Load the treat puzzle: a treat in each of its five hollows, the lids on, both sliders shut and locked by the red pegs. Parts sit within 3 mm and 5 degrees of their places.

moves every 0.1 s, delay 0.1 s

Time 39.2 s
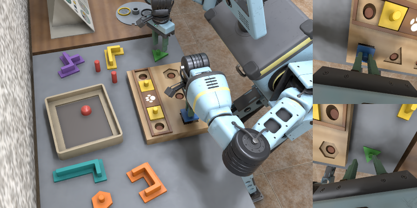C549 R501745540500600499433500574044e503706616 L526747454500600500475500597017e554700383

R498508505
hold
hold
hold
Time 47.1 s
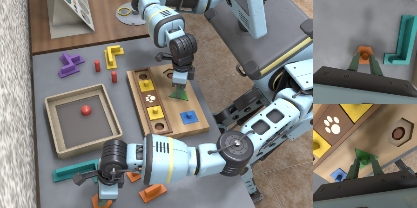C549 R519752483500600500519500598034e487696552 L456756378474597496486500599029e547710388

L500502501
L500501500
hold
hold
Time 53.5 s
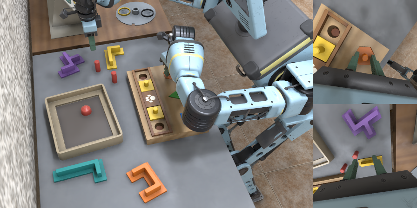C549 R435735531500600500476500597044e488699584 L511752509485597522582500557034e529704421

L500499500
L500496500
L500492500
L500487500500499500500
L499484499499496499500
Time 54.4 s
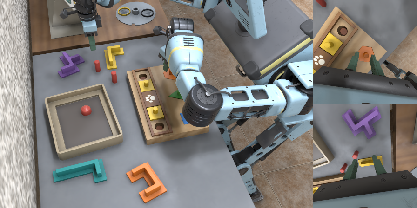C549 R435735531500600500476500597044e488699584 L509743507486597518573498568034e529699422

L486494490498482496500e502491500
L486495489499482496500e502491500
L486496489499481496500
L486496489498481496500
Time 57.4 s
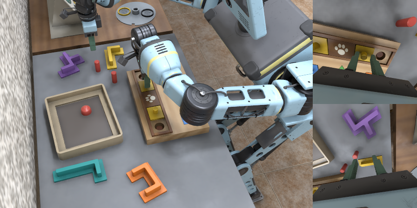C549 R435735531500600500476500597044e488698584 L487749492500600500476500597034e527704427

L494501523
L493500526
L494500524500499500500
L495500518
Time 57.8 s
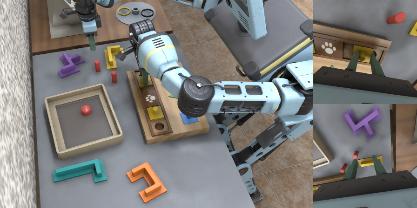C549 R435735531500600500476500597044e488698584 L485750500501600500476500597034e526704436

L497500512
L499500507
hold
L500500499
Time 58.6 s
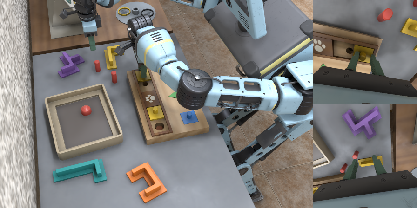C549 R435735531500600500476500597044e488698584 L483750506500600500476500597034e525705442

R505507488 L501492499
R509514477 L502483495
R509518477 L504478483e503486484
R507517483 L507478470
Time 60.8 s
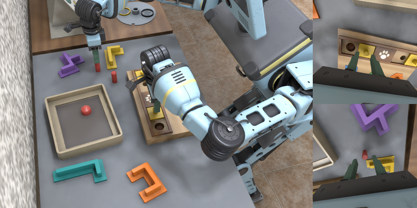C549 R439743521500600500476500597044e486702580 L496743457500600500476500597034e541705396

L500516500500499501500
L501511495
L503506490500500500500
L504502482
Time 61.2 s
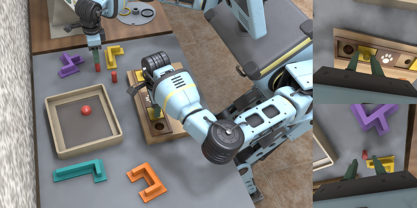C549 R439743521500600500476500597044e486702580 L496749456500600500475500597034e541707395

L506501476
L507500474
L507500477
L505500483
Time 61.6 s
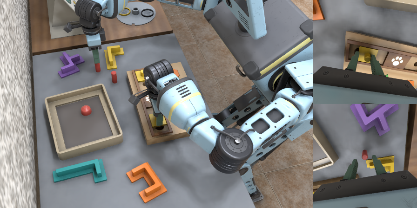C549 R439743521500600500476500597044e486702580 L499750447500600500476500597034e547708388

L502500489
L501500495
hold
L500500500
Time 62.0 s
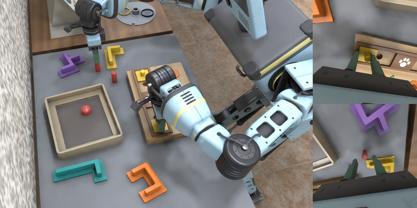C549 R439743521500600500476500597044e487702580 L500750442500600500476500597034e550709385

L499500502
hold
hold
hold
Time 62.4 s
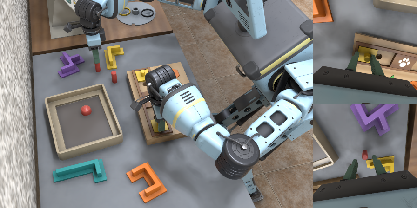C549 R439743521500600500476500597044e486702580 L500750442500600500476500597034e550709385

R500506500501500500500
R500513499
R500516499
R500514500500500500487
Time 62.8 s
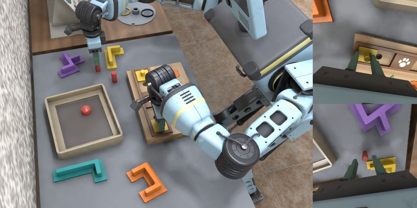C549 R439747521500600501476499597044e486703580 L500750442500600500476500597034e550709385

R499511501
R500508500
R500505500
hold
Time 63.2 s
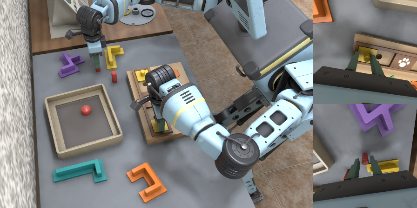C549 R439751521500600501476500597031e486705580 L500750442500600500476500597034e550709385

hold
R500500500500500500483
hold
hold
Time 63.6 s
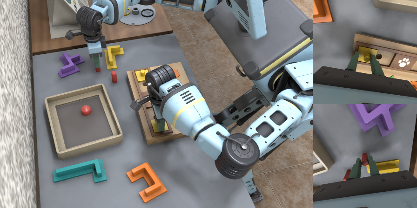C549 R439751521500600501476500597019e486706580 L500750442500600500476500597034e550709385

hold
hold
R500500500500500500494
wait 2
R500491500 L500491501
R501479500 L501481499500500500510
R502465499 L505474487e509486493
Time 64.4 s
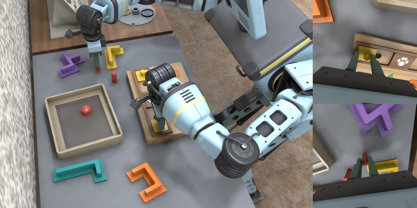C549 R439749521500600501476499597019e486705580 L500747443500600500476500597035e549708385

R505455497 L510473473e520478485
R509450494 L513476463
R514451492e505470492 L515481459e531486480
R520456489e508468495 L515487457
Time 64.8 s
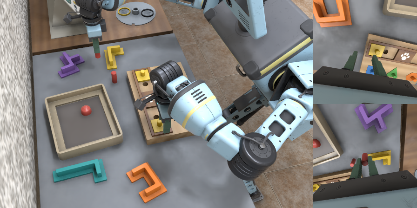C549 R442729519500600500476500597019e487696578 L504737430500600500476500597044e557701380

R527460486 L515489456
R535469482 L516494456
R540479480 L514499459
R543491478 L510504471499500500500
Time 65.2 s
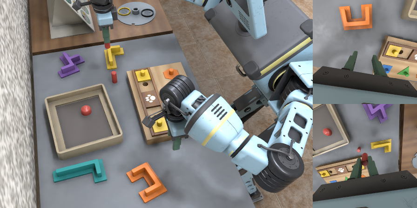C549 R455714512500600501476499597019e490685576 L511733411500600501476499597044e571700371

R543502477499500500500 L506508484
R542513478e500500498 L502506494
R540522480e499502497 L500502498
R535531482
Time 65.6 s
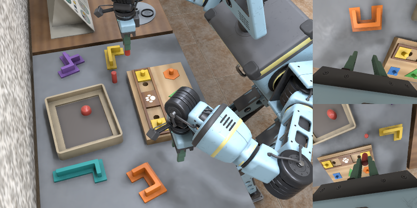C549 R474716503499600501476499597019e490683574 L513735405500600500476500597044e577702368

R530537484
R522541489
R515542492
R508533496
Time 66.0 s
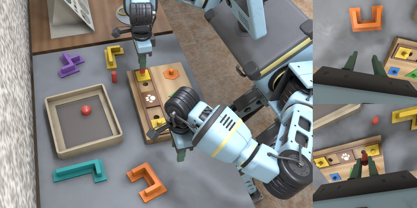C549 R486733497500600501476499597019e488689572 L513735404500600500476500597044e577702368

R503522498e498508502
R501510500
R500503500
hold
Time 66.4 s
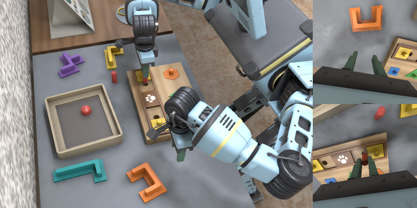C549 R487741496500600500476500597019e487693572 L513735405500600500476500597044e577702368

hold
hold
R500501500
R500503499
R500505498
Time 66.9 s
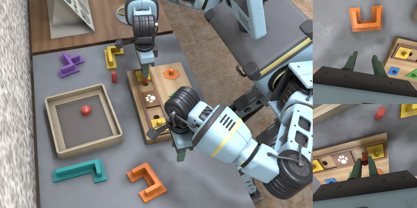C549 R487741496500600500476500597019e487693572 L513735405500600500476500597044e577702368

R500506499
R500506500
R500505500
R500505500
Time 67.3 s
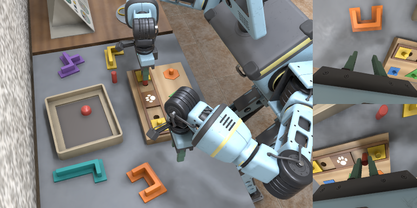C549 R487744495500600500476500597019e487694572 L513735405500600500476500597044e577702368

R500506500
R500506500
R500506500
R500506500
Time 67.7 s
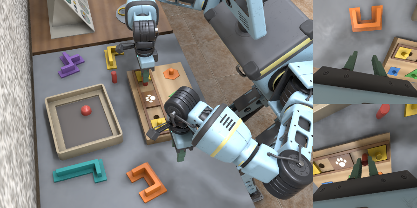C549 R487746495500600500476500597019e486696572 L513735405500600500476500597044e577702368

R500505500
R500505500
R500505500
R500505500
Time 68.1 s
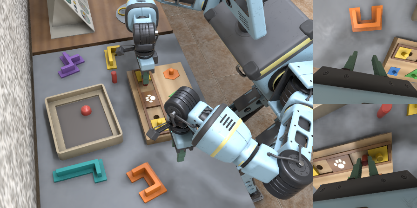C549 R487749495500600500476500597019e486697572 L513735405500600500476500597044e577702368

R500504500
hold
hold
R500501500500500500511
hold
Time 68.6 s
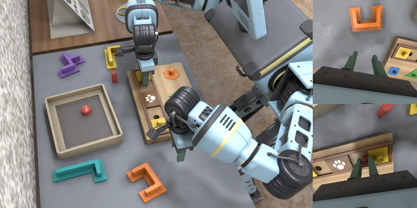C549 R487750495500600500476500597019e486698572 L513735405500600500476500597044e577702368

hold
hold
R500494500
R500485500
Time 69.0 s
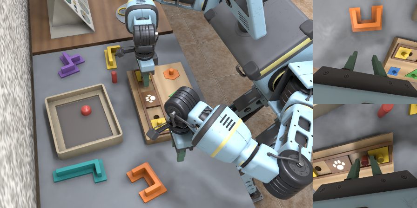C549 R487750495500600500476500597030e486698572 L513735405500600500476500597044e577702368

R492477503500500500514
R478472507
R465476512e503491508
R455486515e502495508
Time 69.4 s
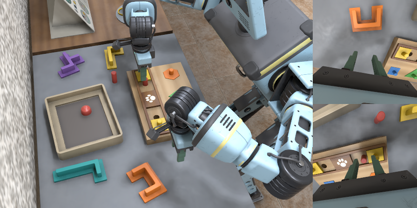C549 R483741497500600500476500597044e487694573 L513735404500600500476500597044e577702368

R453499515
R454508515
R463513513
R478514508 L500500500
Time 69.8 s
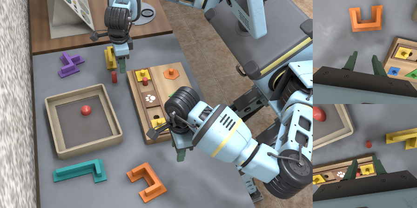C549 R463739503500600500476500597044e487695575 L513735405500600500476500597044e577702368

R491511503
R497505500
hold
hold
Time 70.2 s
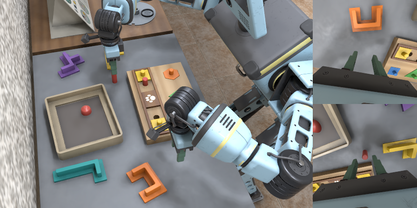C549 R457743505500600500476500597044e486698576 L513735405500600500476500597044e577702368

hold
hold
R500506500
R500513501
R501516501
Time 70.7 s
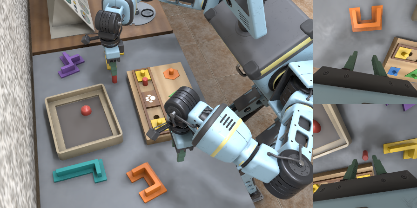C549 R457745505500600500476500597044e486698576 L513735405500600500476500597044e577702368

R501514501500499500487
R500511500
R500508500
R500505500
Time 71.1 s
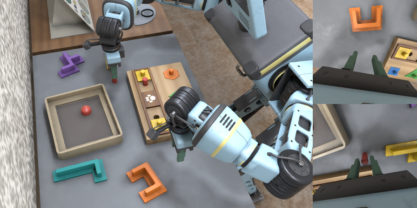C549 R457751506500600500475500597031e486701577 L513735405500600500476500597044e577702368

hold
hold
R500500500500500500483
hold
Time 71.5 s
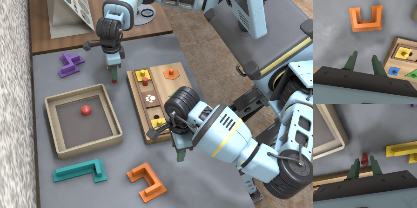C549 R457751506500600500475500597029e486702577 L513735405500600500476500597044e577702368

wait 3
R500500500500500500494
hold
hold
R501491499
R504482495
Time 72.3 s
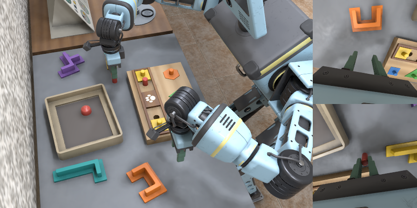C549 R457751506500600500475500597019e486702577 L513735405500600500476500597044e577702368

R513476483e501485487 Le500500501
R523475471e501482478
R529477464
R531480462499501499500
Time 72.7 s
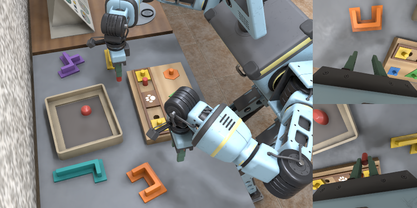C549 R464741497500600500475500597019e486696571 L513735405500600500476500597044e577702368

R531485462
R531487462
R532489461
R532491461
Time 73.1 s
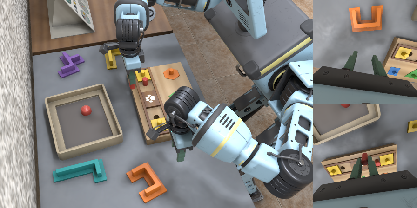C549 R478734480500600500476500597019e487692557 L513735405500600500476500597044e577702368

R533495460e510492463
R532499460e512493463
R530508464
R526516469
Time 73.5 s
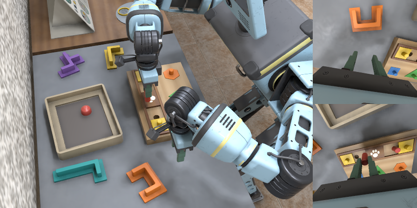C549 R492733462500600500476500597019e491688541 L513735405500600500476500597044e577702368

R516519480
R507517491
R502510498
hold
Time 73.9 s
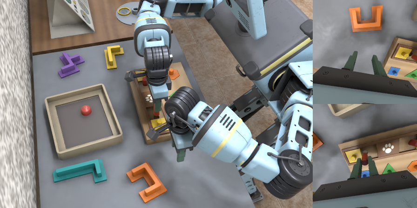C549 R498740455500600500476500597019e494691532 L513735405500600500476500597044e577702368

hold
R499500500
hold
hold
hold
